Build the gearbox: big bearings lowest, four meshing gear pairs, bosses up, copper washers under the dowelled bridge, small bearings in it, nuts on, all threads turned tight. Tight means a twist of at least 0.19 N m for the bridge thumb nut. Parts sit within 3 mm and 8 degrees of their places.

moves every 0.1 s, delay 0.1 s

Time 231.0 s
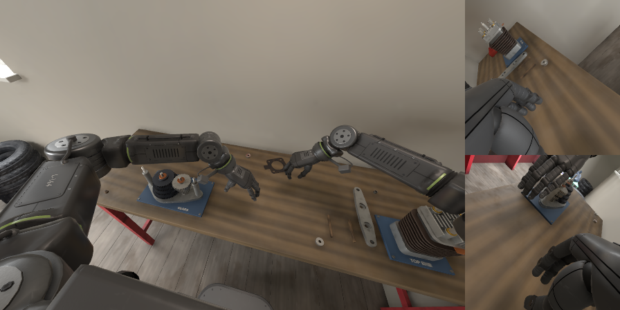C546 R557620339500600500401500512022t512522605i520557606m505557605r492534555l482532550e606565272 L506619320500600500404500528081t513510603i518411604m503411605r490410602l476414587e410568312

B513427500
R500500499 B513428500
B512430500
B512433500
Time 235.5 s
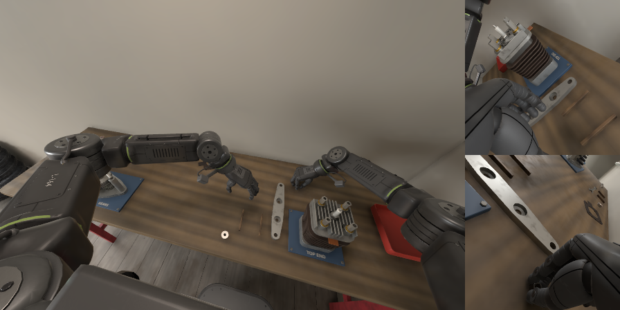C546 R570648346500600500401500512005t512529605i520546607m505549606r492534555l482532550e600580277 L506619320500600500404499528061t513497604i518424606m503423605r490423602l477423591e413568312

Ri499496498r500500497
Rl500500498
hold
R500495498t501508498m500496498r500500498l500500498 L506501499t500495500i500504500m500505500r500504500l500505501
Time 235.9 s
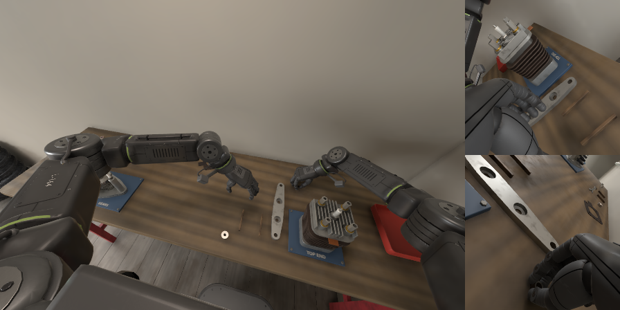C546 R570649346500600500401500512004t513531604i520546605m505549605r492534553l482533547e600580277 L506619320500600500404499528061t513497604i518424606m503423605r490423602l477423591e413568312

R500486498 L517504500l500505501
R500471498501502500500 L534508500t500495500i500504500m500505500r500504500l500504500
R500454499500504500500r500501498l500501498 L550513500t500499500i500499500m500501500r500504500l499500499
R500441499500507500500e521470490 L561518500t500495500i500502500m500501500l499498499
